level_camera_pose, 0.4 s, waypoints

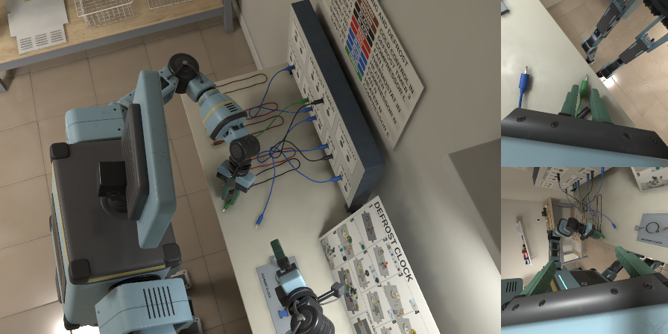R 57 1235 326, -23 55 81, 38 81 -45, 110. L -102 1584 627, -27 86 -43, -85 0 53, 23. Base. Camera 1623, -2 91 42, 100 2 0
R514809331477555581538581455110 L475896407473586457415500553023 B500500500

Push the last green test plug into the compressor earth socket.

L474898406472587460418500557023
